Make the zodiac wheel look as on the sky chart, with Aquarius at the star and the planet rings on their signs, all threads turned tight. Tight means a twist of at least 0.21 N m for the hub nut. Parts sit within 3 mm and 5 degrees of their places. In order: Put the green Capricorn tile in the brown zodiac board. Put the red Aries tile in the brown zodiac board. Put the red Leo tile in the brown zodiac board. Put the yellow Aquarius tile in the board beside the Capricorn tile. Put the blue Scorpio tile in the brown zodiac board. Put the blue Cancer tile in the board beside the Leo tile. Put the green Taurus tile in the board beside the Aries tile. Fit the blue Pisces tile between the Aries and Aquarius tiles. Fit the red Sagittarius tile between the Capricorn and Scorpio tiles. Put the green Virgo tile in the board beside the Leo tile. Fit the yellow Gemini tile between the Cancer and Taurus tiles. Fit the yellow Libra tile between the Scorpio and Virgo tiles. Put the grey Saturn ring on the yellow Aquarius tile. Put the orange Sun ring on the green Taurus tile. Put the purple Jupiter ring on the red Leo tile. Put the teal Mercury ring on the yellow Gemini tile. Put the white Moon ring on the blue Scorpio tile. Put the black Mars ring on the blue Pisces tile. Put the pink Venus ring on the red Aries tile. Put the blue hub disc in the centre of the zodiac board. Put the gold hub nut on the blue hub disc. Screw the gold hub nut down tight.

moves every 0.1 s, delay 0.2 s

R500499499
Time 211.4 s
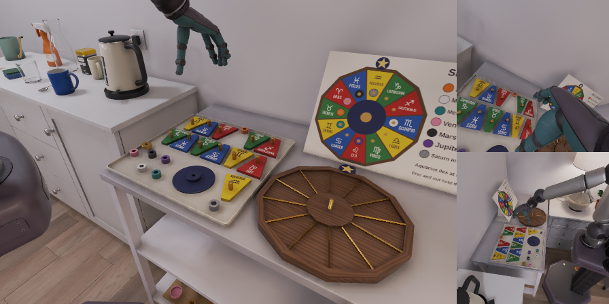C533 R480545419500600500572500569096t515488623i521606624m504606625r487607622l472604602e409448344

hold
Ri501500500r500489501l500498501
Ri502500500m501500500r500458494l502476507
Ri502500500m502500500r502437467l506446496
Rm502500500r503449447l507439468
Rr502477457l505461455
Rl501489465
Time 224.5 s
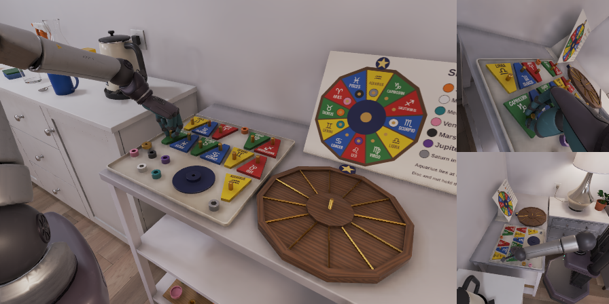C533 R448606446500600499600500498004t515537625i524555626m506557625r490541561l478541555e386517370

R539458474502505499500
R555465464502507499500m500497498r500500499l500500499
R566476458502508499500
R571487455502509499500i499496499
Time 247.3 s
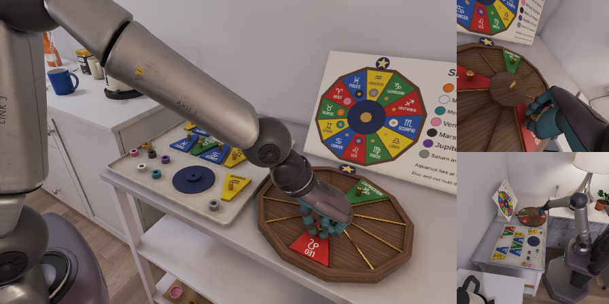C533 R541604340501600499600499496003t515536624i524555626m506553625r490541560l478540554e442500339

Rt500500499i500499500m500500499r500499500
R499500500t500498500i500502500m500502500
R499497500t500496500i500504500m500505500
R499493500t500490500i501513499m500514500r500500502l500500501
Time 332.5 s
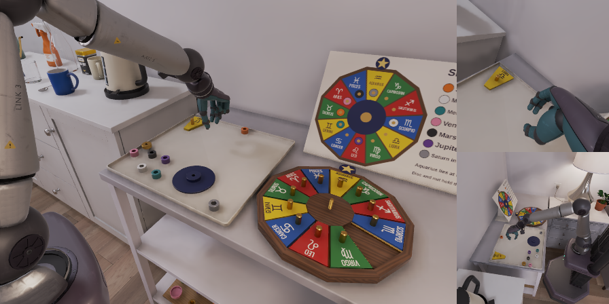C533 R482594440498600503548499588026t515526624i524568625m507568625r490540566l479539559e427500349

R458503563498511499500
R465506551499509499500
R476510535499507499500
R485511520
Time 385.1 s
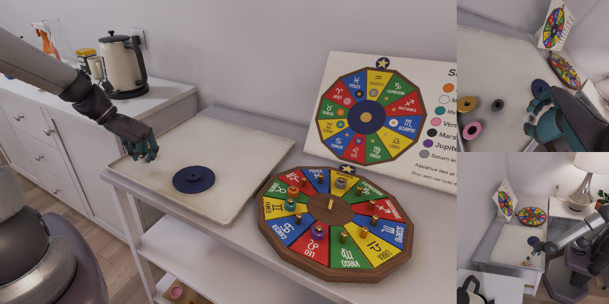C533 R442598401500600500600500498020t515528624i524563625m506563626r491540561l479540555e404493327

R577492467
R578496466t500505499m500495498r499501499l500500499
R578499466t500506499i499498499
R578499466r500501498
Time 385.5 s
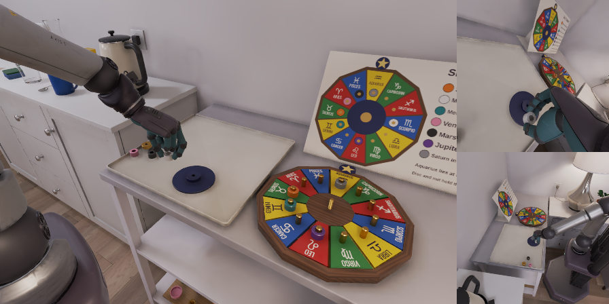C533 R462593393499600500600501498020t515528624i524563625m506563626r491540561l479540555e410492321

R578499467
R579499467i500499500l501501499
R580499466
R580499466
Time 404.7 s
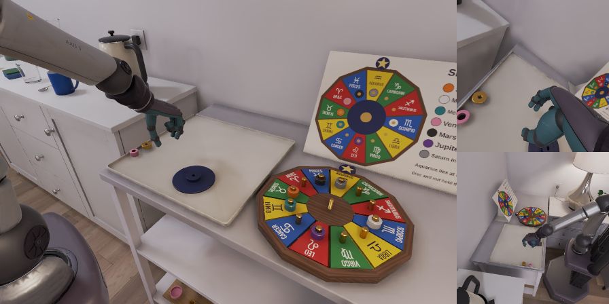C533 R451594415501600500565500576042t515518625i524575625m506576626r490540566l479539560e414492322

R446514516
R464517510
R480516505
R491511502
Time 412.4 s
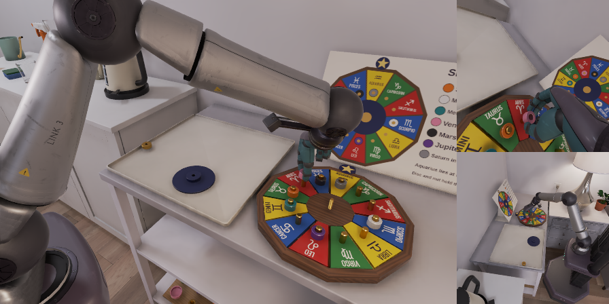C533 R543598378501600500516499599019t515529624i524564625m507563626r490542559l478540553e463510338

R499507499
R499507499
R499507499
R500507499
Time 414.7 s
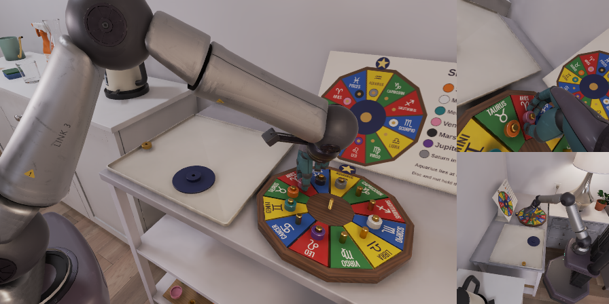C533 R543605378502600501516499599023t515527625i524566626m506565626r490542559l478540553e465512339

R490478502r499500503l501499504
R475478504t500494499l500500504
R459480507r500500502l500500502
R442485510m501501500r500500502
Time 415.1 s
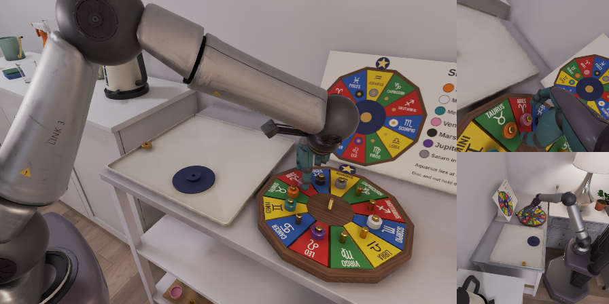C533 R542600378502600501516499599060t515509625i524585626m506585626r490541562l479539557e462510338

R430489513
R424493514501499501500r500499501
R421496514r500499501
R420498514
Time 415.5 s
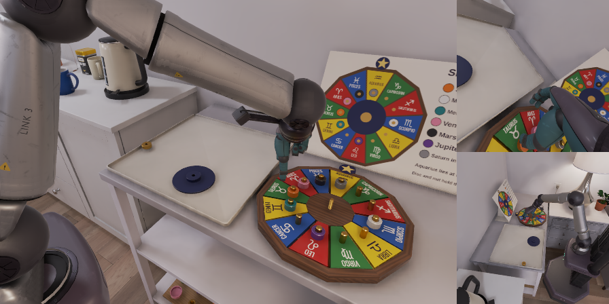C533 R524594382502600501516499599063t515508624i524586626m506586626r490541565l479539559e445499334

R419500514
R419502514
R421504514
R431508512501500501500
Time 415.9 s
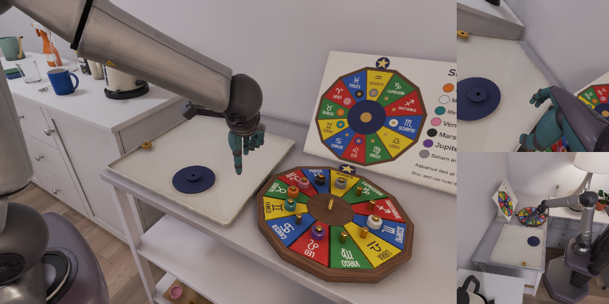C533 R501594386502600502515498599064t515508624i524586626m507586626r490540566l479539559e432495328

R444512509
R463515505
R479516502
R490512501
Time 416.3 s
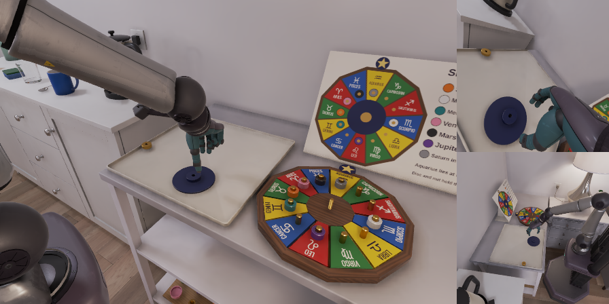C533 R479596391501600502515498599064t515508624i524586626m507586626r490540566l479539559e420492321

hold
hold
hold
hold
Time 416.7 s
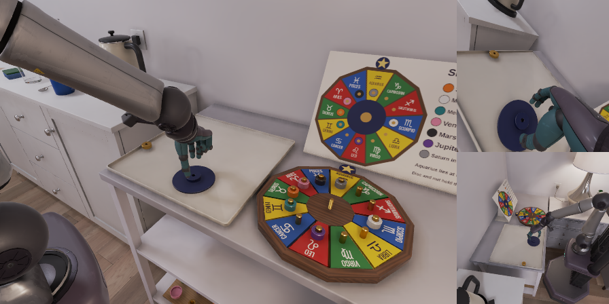C533 R473600392501600502515498599064t515508624i524586626m507586626r490540566l479539559e420492321

R501507500t500506501i500496500m500495500
R501515500500500501500
R501521500t500505500i500495500m500495500
R500522500t500503500i500495500m500494500
R499519499t500503500i500495500m500494500
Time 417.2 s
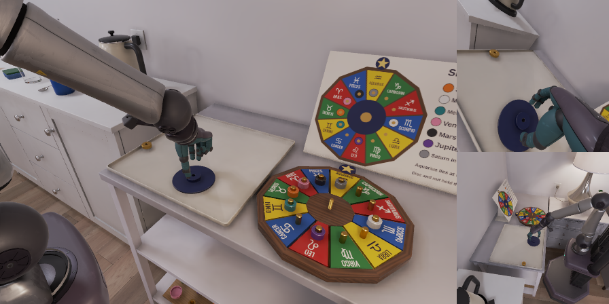C533 R473603392500600502516498599055t515512625i524583626m507582626r490540566l479539559e423493323

R499514499t500503500i500495500m500494500
R500508499t500504500i500494500m500494500
Rt500504500i500494500m500494500
Rt500505500i500494500m500494500
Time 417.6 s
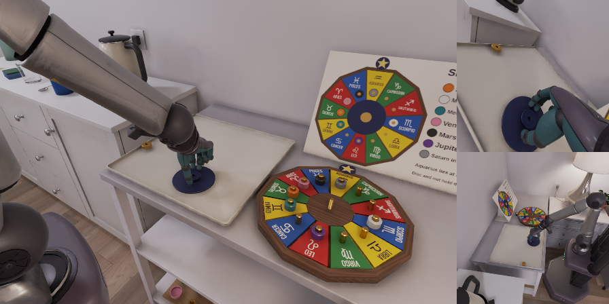C533 R473609392500600502515498599045t515516625i524577626m507575626r490540566l479539559e426493326

Ri500494500m500498500
Rt500506500i500494500m500499499
Rt500507500i500499500
Rt500507499
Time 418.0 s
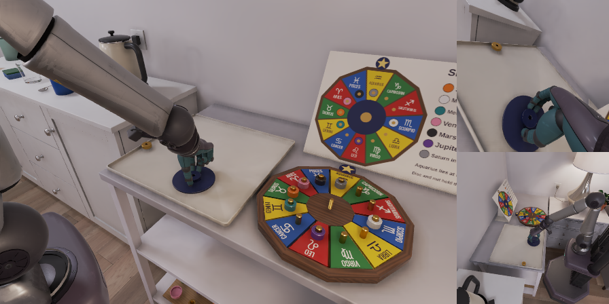C533 R473609392500600502515498599038t515518625i524570626m507572626r490540566l479539559e426493326

Rt500508499i499500499
Rt500508499
Rt500503499i499496499
R500497499t500507499i499494499m500496499r500500499
R500491499t501511498i499492499m499494498r500500497l500500497
R503481498t501513498i499492499m499494498l501500497
R508468496t501509498i500495499m500497499r500500497
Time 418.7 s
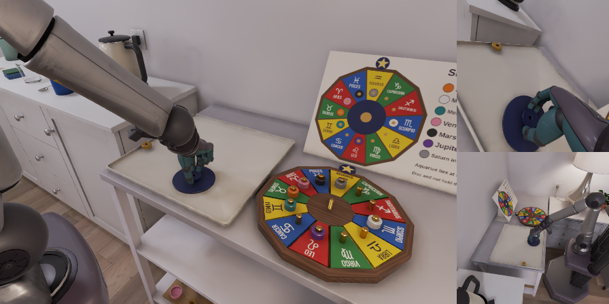C533 R473609392500600502515498599034t515521624i524570625m507571625r490540565l479539559e426493326

R521461491r500500497l501501498
R538460483l501501498
R554466476r500500497l500500498
R565476471l500500498
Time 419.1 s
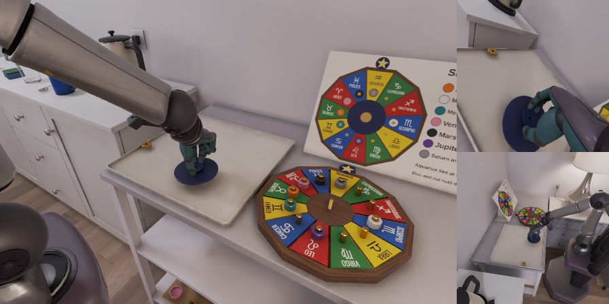C533 R479598390500600503515497599033t515522624i524569626m506571625r490540561l479540555e422492322

R570486469r500501497l500500498
R572493468e539509524
R573497468t501510498i499494499m500496499l500501499
R573499469500500499500t501511498m500495499r500501498l500501499
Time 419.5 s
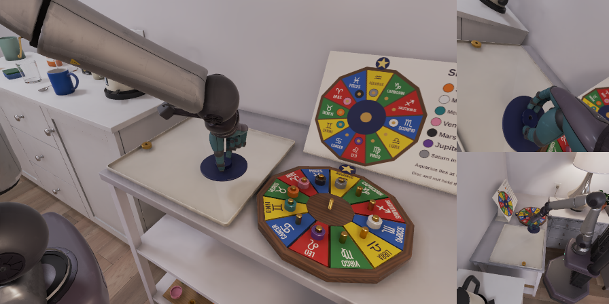C533 R497592382500600502515498599033t515522624i524569625m506571625r490541558l479540553e427493324

R573499468t501513498i499493499
R573500468r500501499l500501499
R572500468t501512498r499501499
R572502468i499493498
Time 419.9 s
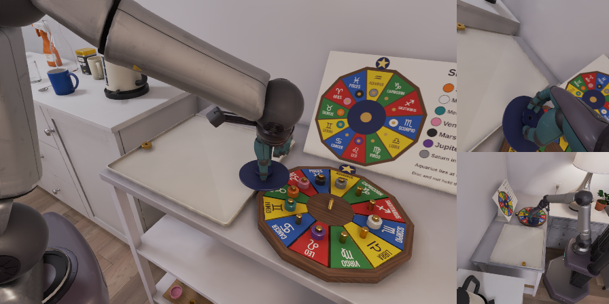C533 R521592372500600502515498599033t515522624i524569626m507571625r490542556l478541552e442498331

R567504470
R558507474
R543509481
R527511488
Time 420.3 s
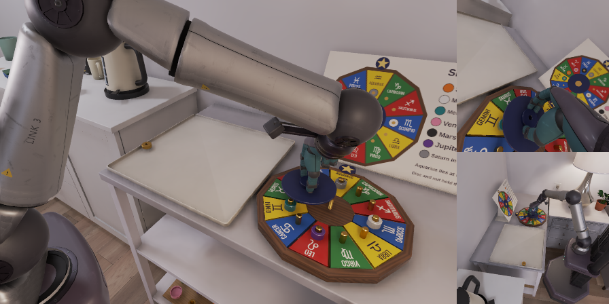C533 R545593361500600502515498599033t515522624i524569626m507571625r489543556l478542551e463509332

R515510493
Rt501508499i499495499m499496499
hold
hold
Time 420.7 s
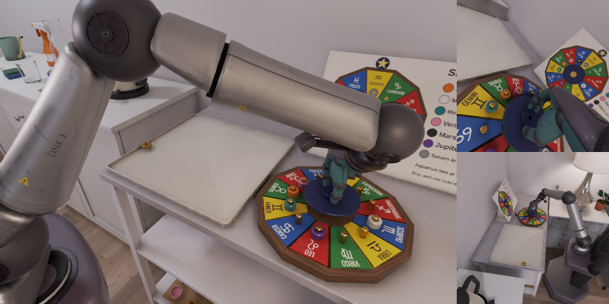C533 R553596358500600502515498599033t515522625i524569625m506571625r489543556l478542551e470514332

Rt501509498m500497499
hold
hold
R499500501500500499500
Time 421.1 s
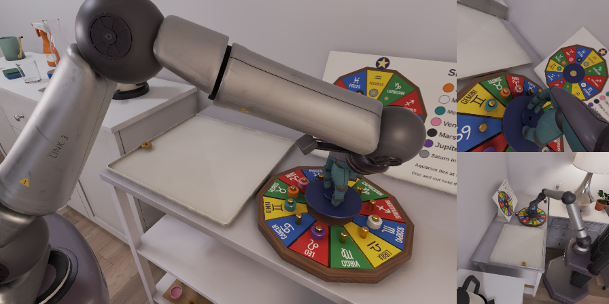C533 R553596358500600502515497599033t515522624i524569626m506571625r489543556l478542551e470514332

R499501501
R499503501e500502504
R499504500
R499506500
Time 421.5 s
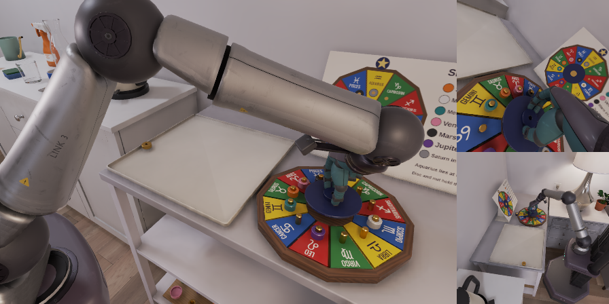C533 R553597359501600502515497599033t515522624i524569626m506571625r489543556l478542551e470514332

R499507500
R499507500
R499507500
R499507499
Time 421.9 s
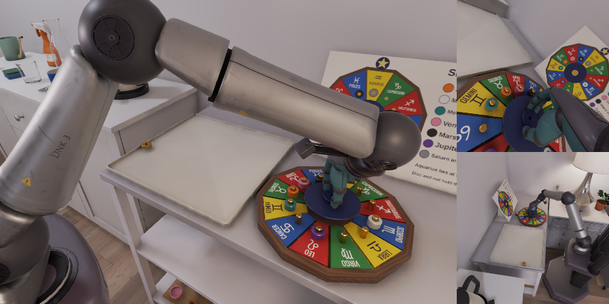C533 R553599359501600502515497599033t515522624i524569626m506571625r489543556l478542551e470515333

R499507499
R499507499
R500507500
R500507500t500509499
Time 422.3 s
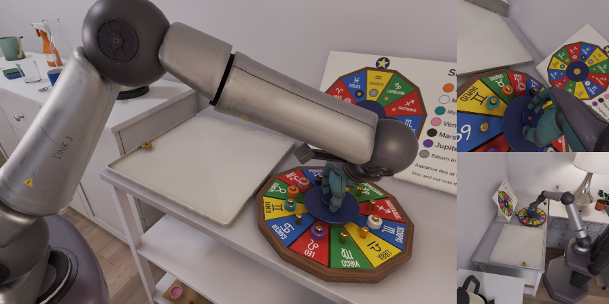C533 R553602359501600502515497599033t515522624i524569626m506571625r489543556l478542551e471515333

R499507500
R499505500
hold
hold
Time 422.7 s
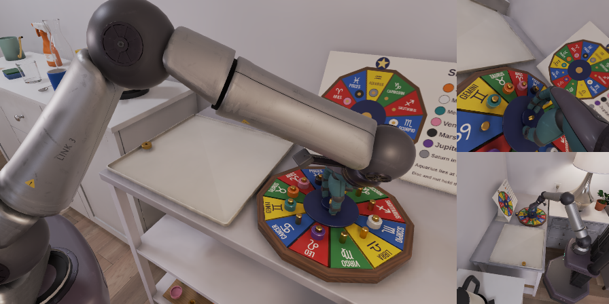C533 R553604359501600502515497599033t515522625i524569625m506571625r489543556l478542551e472516333

R499502499t500506499i500497499m500498499
Rt500501500i500499500m500499500
R499500499t500498500i500502500m500501500
R499497499t500496500i500504500m500504500
R499492499t500493500i500508500m500507500r500500501l500500501
R499486500t501492500i500508500m500507500r500500503l501498503
R496480502t501496500m500504500r500499504l501498505
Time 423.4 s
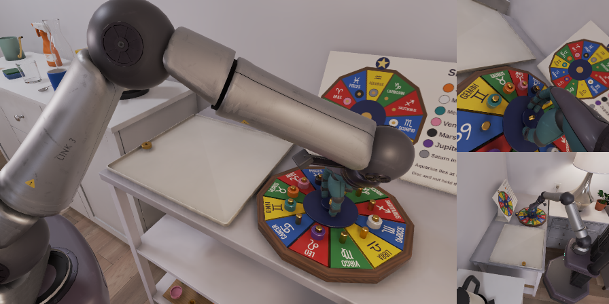C533 R553604359501600502515498599039t514519625i524572626m506574625r489543556l478542551e472516333

R490478506501501499500r500498507l500499503
R476479514501503500500t500501500r500500504l500500502
R461482523500505500500r500501503l500500502
R445486533500507500500i500499500r500500502e449469509
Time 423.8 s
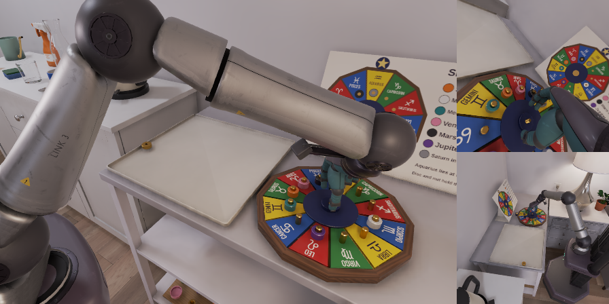C533 R550597360502600503517497599050t515514625i524579626m506579625r490541563l478540555e468512332

R435491539499508500500r500500502
R428495542499508500500l501500502
R426497542499509500500r500499501
R425498543500509500500
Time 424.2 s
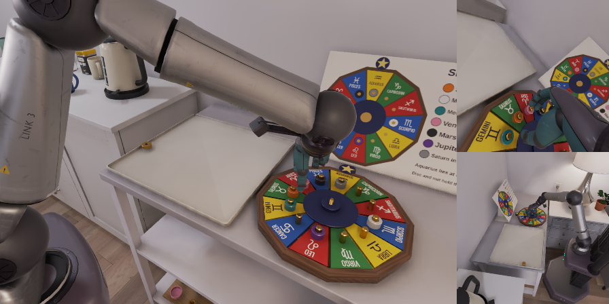C533 R532594372502600502525497597049t515515625i524579626m506579625r490541565l478540558e450502335

R426499543500509501500r500499501
R426500543500508501500l500499501
R426500544500508501500
R426500543500509500500
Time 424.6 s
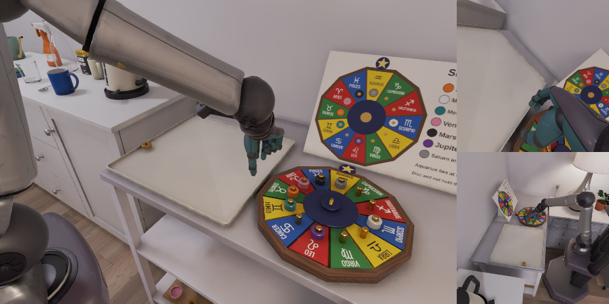C533 R511594384502600502533498594049t515515625i524578626m506579625r490540566l479540559e436497332

R426499543500509500500
R428499542500509500500
R430498541500508500500
R433498540500508500500
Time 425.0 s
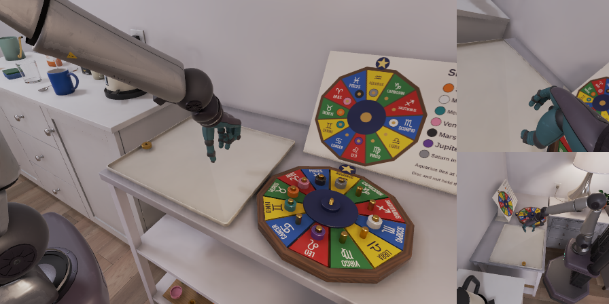C533 R485594400501600501543499590049t515515625i524578626m506579625r490540566l478539560e421493326

R434498539500508500500
R434498540501508501500
R433499540501508501500e480501513
R431500541501509501500e476503520
